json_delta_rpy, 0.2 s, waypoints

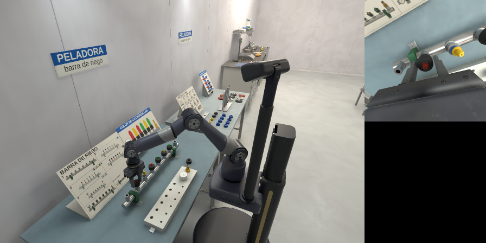R 515 364 112, 0 1 -100, -12 -99 -1, 44. Base. Camera -69 985 925, 38 -80 -47, -90 -43 -1

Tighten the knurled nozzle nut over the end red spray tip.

{"arm": {"position": {"x": 0.0, "y": 0.4, "z": -0.1}, "rotation": {"roll": 0.2, "pitch": -0.4, "yaw": 30.0}}}
